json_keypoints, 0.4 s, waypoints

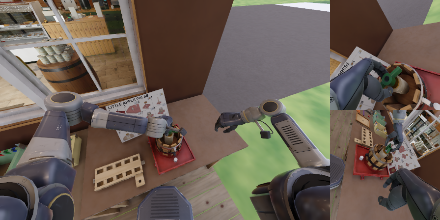R 408 -315 271, 5 -1 -100, 25 97 1, 14, tips 15 26 124, 15 67 125, 7 43 74, -10 40 66, -22 39 60. L 432 -27 246, 0 -3 -100, -96 29 -1, 33, tips 17 -22 124, 23 -73 126, 6 -68 125, -10 -42 56, -22 -42 51. Base. Camera 112 -3 800, 65 -2 -76, -2 -100 0
{"right": {"points": [401.8, -314.6, 391.0, 403.7, -331.8, 271.0, 412.3, -299.0, 271.2], "thumb": [14.9, 26.2, 124.2], "index": [15.0, 67.4, 125.2], "middle": [6.6, 43.0, 73.5], "ring": [-9.7, 40.4, 65.8], "little": [-21.7, 38.8, 59.6]}, "left": {"points": [432.1, -23.0, 366.1, 406.5, -19.2, 245.9, 457.2, -34.6, 246.4], "thumb": [17.1, -22.4, 124.2], "index": [22.9, -72.7, 125.7], "middle": [5.9, -68.1, 124.7], "ring": [-9.8, -42.1, 56.2], "little": [-22.0, -41.7, 50.7]}, "base": [0.0, 0.0, 0.000]}

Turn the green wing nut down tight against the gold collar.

{"right": {"points": [401.0, -314.8, 390.5, 403.5, -332.5, 270.6, 412.4, -298.7, 270.9], "thumb": [14.9, 26.0, 124.6], "index": [15.0, 67.8, 125.0], "middle": [6.5, 43.6, 73.2], "ring": [-9.7, 40.4, 65.3], "little": [-21.5, 38.8, 59.7]}, "left": {"points": [432.1, -23.0, 403.7, 403.2, -18.2, 283.5, 460.8, -35.7, 284.0], "thumb": [14.9, -19.6, 124.2], "index": [23.9, -74.7, 124.8], "middle": [5.8, -73.1, 124.7], "ring": [-9.8, -40.1, 62.2], "little": [-21.6, -38.7, 58.3]}, "base": [0.1, -0.5, 0.000]}
